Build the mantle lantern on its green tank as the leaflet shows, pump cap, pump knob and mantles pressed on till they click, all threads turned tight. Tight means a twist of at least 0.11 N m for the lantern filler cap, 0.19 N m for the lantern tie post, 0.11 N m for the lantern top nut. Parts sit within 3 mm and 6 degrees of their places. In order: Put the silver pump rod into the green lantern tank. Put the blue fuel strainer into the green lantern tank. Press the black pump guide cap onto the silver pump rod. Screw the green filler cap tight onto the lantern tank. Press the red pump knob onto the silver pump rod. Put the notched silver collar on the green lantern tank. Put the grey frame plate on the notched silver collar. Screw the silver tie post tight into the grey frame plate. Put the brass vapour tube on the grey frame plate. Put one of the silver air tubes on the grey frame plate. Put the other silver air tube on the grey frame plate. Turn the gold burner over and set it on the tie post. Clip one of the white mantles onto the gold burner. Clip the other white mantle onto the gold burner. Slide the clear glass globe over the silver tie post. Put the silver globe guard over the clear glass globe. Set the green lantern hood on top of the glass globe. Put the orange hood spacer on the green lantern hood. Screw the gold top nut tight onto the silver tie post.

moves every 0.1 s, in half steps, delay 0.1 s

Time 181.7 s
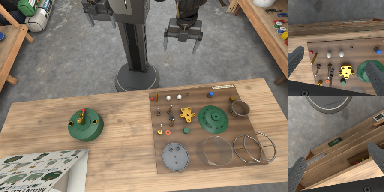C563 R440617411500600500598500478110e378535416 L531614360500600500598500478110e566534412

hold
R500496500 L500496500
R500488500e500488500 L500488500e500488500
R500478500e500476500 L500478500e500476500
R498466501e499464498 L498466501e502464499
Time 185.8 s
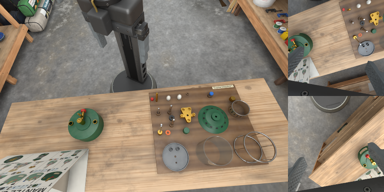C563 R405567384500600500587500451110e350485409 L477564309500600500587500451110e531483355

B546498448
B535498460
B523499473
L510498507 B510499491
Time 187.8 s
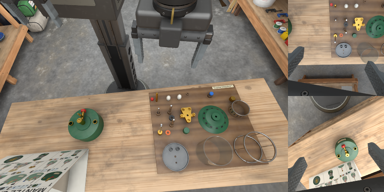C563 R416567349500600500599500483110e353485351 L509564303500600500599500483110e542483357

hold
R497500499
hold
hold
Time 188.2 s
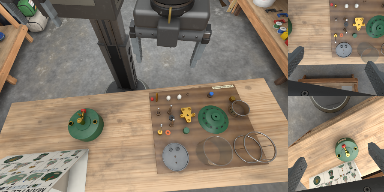C563 R415567349500600500599500483110e353485351 L508563303500600500599500483110e541483357

hold
hold
hold
hold
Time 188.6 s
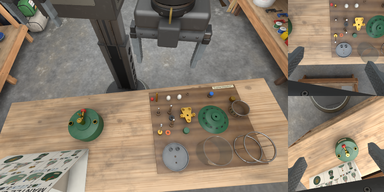C563 R415567349500600500599500483110e353485351 L508564303500600500599500483110e541483357

hold
hold
hold
hold
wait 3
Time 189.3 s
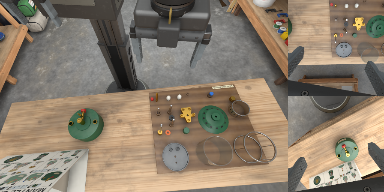C563 R415567349500600500599500483110e353485351 L508563303500600500599500483110e541483357

L505498502
L512496503499500503500
L520496506497502503500
L528494509497502503500
L534494513495502504500e528504531
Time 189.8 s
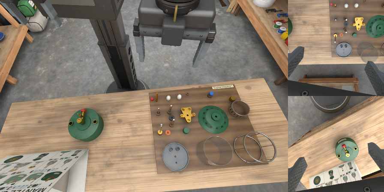C563 R415567349500600500599500483110e353485351 L510563303498600499598501482110e543484358

L540494515496502506500e531506539
L543498518495504509500e537514542
L547500520496506511500e542520544
L548504524494506511500e547526549
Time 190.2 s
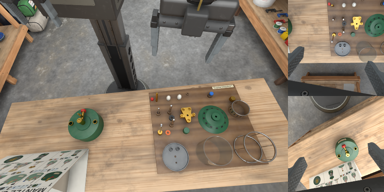C563 R415567349500600500599500483110e353485351 L518562306494600496598505480110e550486366

L548508524494508511500e549532550
L546514527493510514500e552542551
L542520529492514517500e552548551
L534528531493516519500e554558550
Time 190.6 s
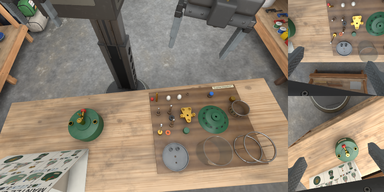C563 R415567349500600500599500483110e353485351 L528564311485598492596513474110e560492376

L527534530491520519500e553568544
L516540526491524519500e550574537
L504546522489526520500e545580530
L490550518489530523500
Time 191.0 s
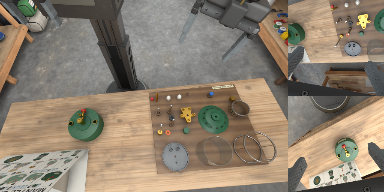C563 R415567349500600500599500483110e353485351 L534570317470595489589524460110e571506385

L479552512487534524500
L468558508485538520500e530592497
L460566503484540518500e524596485
L451570498483542515500e516594473
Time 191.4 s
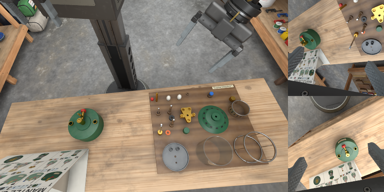C563 R415567349500600500599500483110e353485352 L530581320453588490572532439110e578524388

L443568495482544513500e507588462
L433564493480548509500e502580451
L423558491479552507500e493570442
L417552492477554506500e487562433
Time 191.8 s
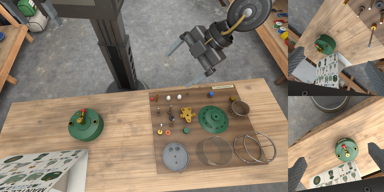C563 R415567349500600500599500483110e353485351 L519595319442582496546528416110e580542381

Re501500497 L417546492476556505500e480548428
L417538492474558501500e474534424
L415530493471562498500e469520413
L420526493472564495500e461508410
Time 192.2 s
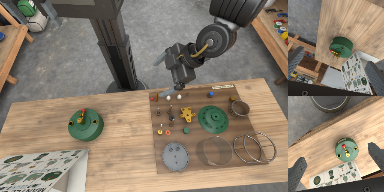C563 R415567349500600500599500483110e353485351 L503605317440580505510513401110e577552367

L432520496472560493500e461496419
L441516496473558490500e459482420
L452510496473556488500e458470429
L463506495474556486500e456458432
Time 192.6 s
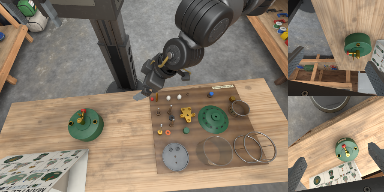C563 R415567349500600500599500483110e353485351 L488609316448584514466495406110e568552350

L473504495475554483500e456454439
L483502492476550482500e459448449
L491500491476548482500e458446457
L501496488478544481500e460444466
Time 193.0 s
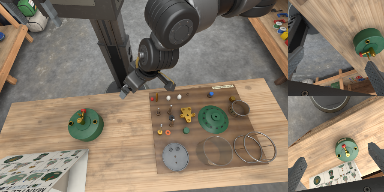C563 R415567349500600500599500483110e353485351 L482610314463592515433485427110e559543337

L509494487480540481500e459440473
L513492485482536480500e463442477
L516488486485532481500e466446483
L517488485487528482500e470450487
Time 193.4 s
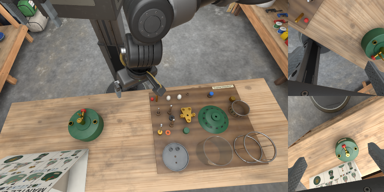C563 R415567349500600500599500483110e353485351 L484609312480598510413487452110e552531331

L518488487488524483500e472452493
L517488488489520485500e473458495
L517488490491516486500e479466497
L514490491495512489500e483474497
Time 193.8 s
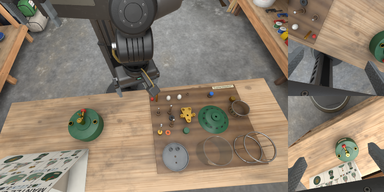C563 R415567349500600500599500483110e353485351 L487607309493600503405495470110e546522330

L510492493496510491500e490480498
L506496495e493486499
L504498498498502496500
hold
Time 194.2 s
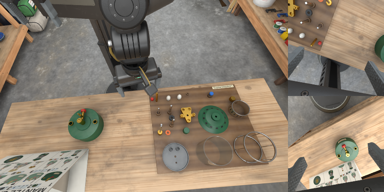C563 R415567349500600500599500483110e353485351 L490605307500600501403500476110e544518329

hold
R496514495497514495460 L508520503500500500460
R491528491495532489460 L516544506500500500460
R486544484492550484460 L525570506500500500460
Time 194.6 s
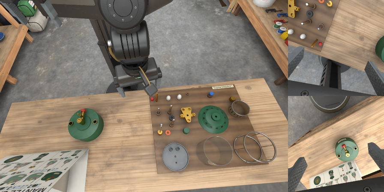C563 R415568349501600499598499480110e352486351 L490606307500600500403500477110e543518329

R486554478493562479460 L531584505500500500460
R482566475495572474460 L537600509498500501460
R480570476497578469460 L540608510498500501460e527566505
R480572476501580464460e435572473 L541608512498500501460e527574512
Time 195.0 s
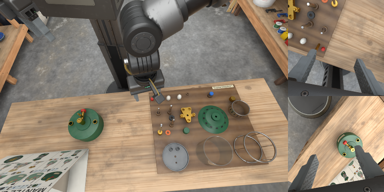C563 R412578345513599492580484443059e343495344 L496623309500600500403500477061e548529329

R480572476505580463463e434578475 L541604512e528580513
R478572475508580461500e433586478 L535590510500498500500
R478574475509578458500e429598484 L529576506e517558514
R478574475513578457500 L522560505
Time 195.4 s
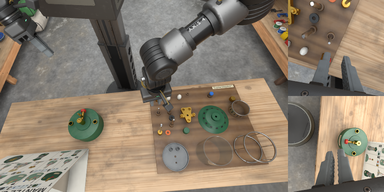C563 R408593339531594482532472409004e330511339 L504644311500600500403500476021e553544330

R478572475517574455500 L516544506
R478570475521572451500 L508524503
R476570476523570450500
R476570476527566448500
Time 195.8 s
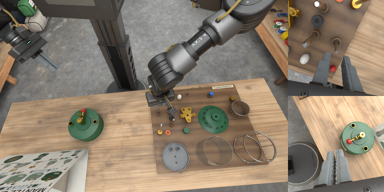C563 R404608334547584472473483405004e313536339 L508654312500600500403500476021e555551332

R478570475530564446500e402654583
R478570475534562445500e411648603 Le506506504
R479568474535558442500e426636613
R477568473537556441500
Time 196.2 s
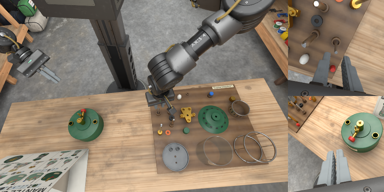C563 R399622329561571464434520428004e294566354 L508654312500600500403500476021e555551332

R477568473539552440500
R476568471540548438500
R477568473541544437500
R478564475540540440500
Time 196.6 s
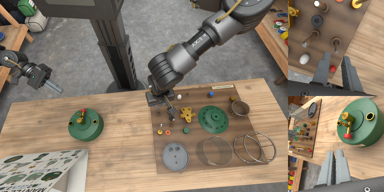C563 R395637324572555457431564466004e286587375 L508654312500600500403500476021e555552333

R478556477538534443500
R482546480533526452500
R486538484527520459500
R491528489522514470500
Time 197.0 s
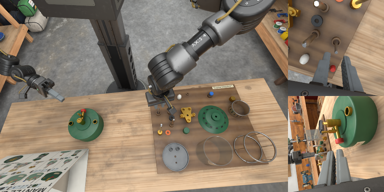C563 R390649320579539452457590503004e286599386 L508654312500600500403500476021e555552333

R492522493516508477500
R495510494508504488500
R499504498
hold
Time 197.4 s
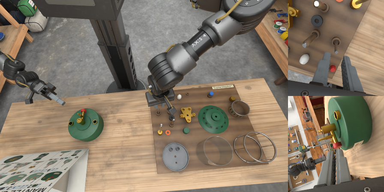C563 R389654318581531451474595516004e288603388 L508654312500600500403500476021e555552332

hold
hold
L500516500
L498534501
L498542501
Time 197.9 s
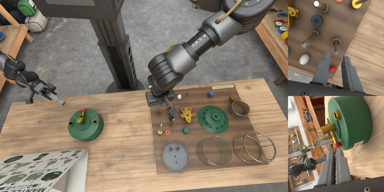C563 R389653318581531450474595516004e288603388 L508655312500600500403500476021e555552332

L500540500
L502534499
L501526502
hold
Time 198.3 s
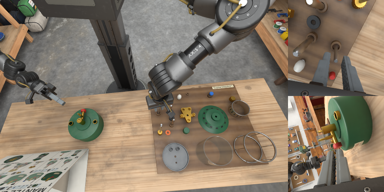C563 R389653318581531450474595516004e288603388 L508663312500600500403500476021e553557331

L498504501
hold
L500500500
hold
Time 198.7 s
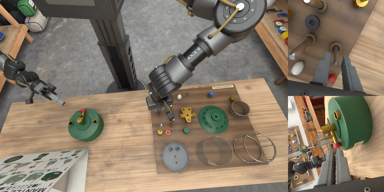C563 R389653318581531450474595516004e288603388 L508665312500600500403500476021e553558331

L500500500500500500479
hold
hold
hold
hold
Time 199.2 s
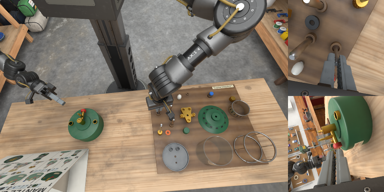C563 R389653318581531450474595516004e288603388 L507665312500600500403500476007e553558331

hold
L501490502
L500472500
L486460498
L462460493e476476476
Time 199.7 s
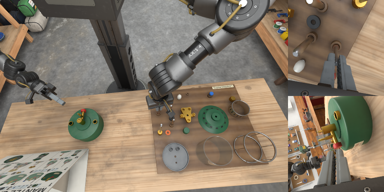C563 R389653318581531450474595516004e288603388 L507661312500600500403500476007e553557331

L431468488e450482455
L399472481e424484436
L375474476
L366474476
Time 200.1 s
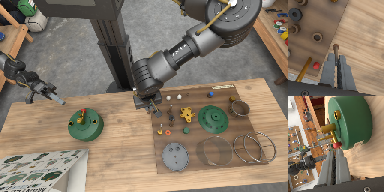C563 R389653318581531450474595516004e288603388 L492655309500600500403500476007e545553323

L363474475
L364472477
L364472477e371484454
Re500494496 L366474478e374482465
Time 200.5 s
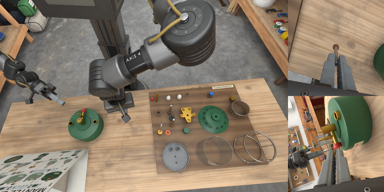C563 R389653318581531450474595516004e288603388 L464649304500600500403500476007e520552310

L373476477498502501500
L383476479
L402482483
L419486487
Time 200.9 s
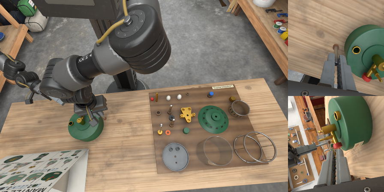C563 R389653318581531450474595516004e288603388 L439645299500600500403500477007e496549304

L442498489
L466514494
L485518496
L497512499
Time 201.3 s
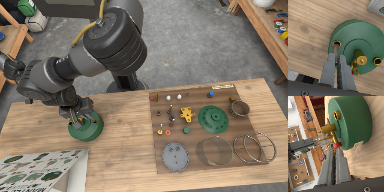C563 R389653318581531450474595516004e288603388 L428645298500600500403500477007e483550304

hold
hold
hold
L499502498
L499506498
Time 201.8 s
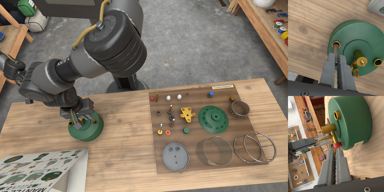C563 R389653318581531450474595516004e288603388 L428646297500600499403500477007e483551304

L499508498
L500510500
L500508500
L500510500
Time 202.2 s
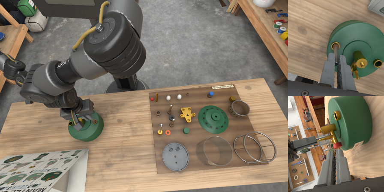C563 R389653318581531450474595516004e288603388 L428648297500600500403500477007e482552304

L500514500
L500524500
L500534500
L500542500
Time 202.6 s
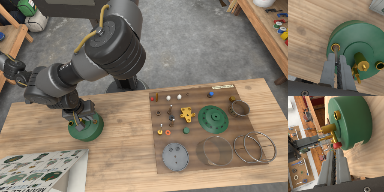C563 R389653318581531450474595516004e288603388 L428651297500600499403500477007e482554304

L500544500
L500540500
L500530500
L500522500
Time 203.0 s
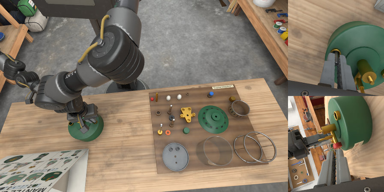C563 R389653318581531450474595516004e288603388 L428659297500600500403500477007e481560305

L500512500
Le493496499
hold
hold
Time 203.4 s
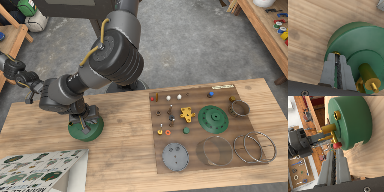C563 R389653318581531450474595516004e288603388 L428662297500600500403500477007e480562305

hold
L500502500500500500528
hold
hold
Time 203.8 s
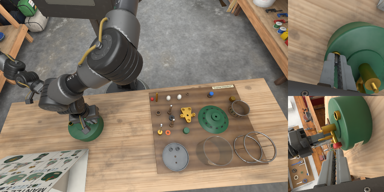C563 R389653318581531450474595516004e288603388 L428662297500600499403500477015e480561305

hold
hold
hold
L500484500
L500462500
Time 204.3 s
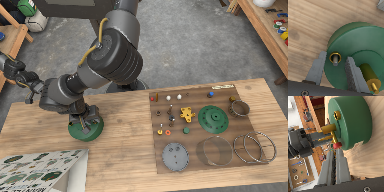C563 R389653318581531450474595516004e288603388 L428662297500600499403500477035e480562305

L512438503
L533420509
L565430516
L602462526
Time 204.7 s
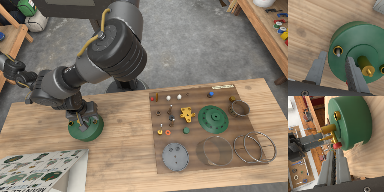C563 R388653318581531450474595516004e288603388 L430651298500600499403500477035e484554304

L627496532503498501500
L637510534e627498518
L633514536
L633514536
